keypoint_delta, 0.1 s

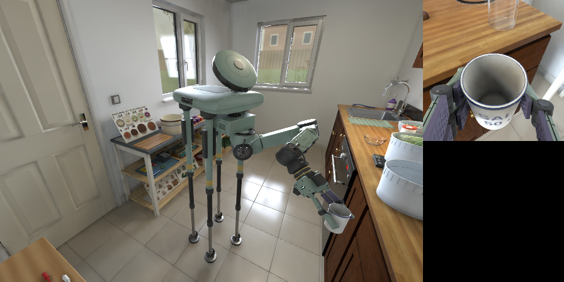R 387 441 398, 41 50 -77, -88 0 -47, 51. Base. Camera 1467, 0 41 91, 100 1 0

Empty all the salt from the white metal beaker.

R500500500488500494511500506 B509465564
